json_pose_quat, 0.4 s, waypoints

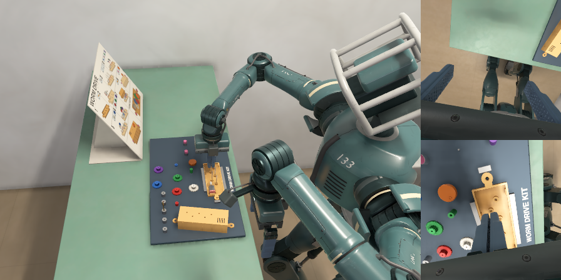R 405 -268 60, 0 0 -100, -100 -1 0, 1. L 359 208 327, 0 0 -100, 0 -100 0, 110. Base. Camera 544 720 1047, -10 -74 -66, -99 11 2
{"right": {"position": [0.405, -0.268, 0.060], "rotation": [0.000, 0.710, -0.704, 0.003], "gripper": 0.001}, "left": {"position": [0.359, 0.208, 0.327], "rotation": [0.000, 1.000, 0.000, 0.000], "gripper": 0.110}, "base": [0.000, 0.000, 0.000]}

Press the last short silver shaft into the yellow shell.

{"right": {"position": [0.405, -0.268, 0.052], "rotation": [0.004, 0.708, -0.706, 0.000], "gripper": 0.000}, "left": {"position": [0.359, 0.207, 0.327]}}
